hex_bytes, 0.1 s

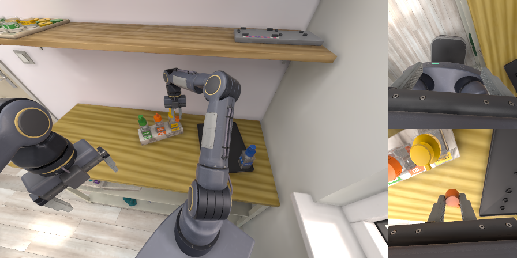R -94 540 587, 2 98 -18, 100 0 10, 26. L -258 361 137, 0 100 0, 59 0 81, 110. Base. Head -54 47. Camera 730, 0 74 68, 100 0 0

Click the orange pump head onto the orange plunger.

8636B87908178148C8CDA800800800800800800000800800800800800
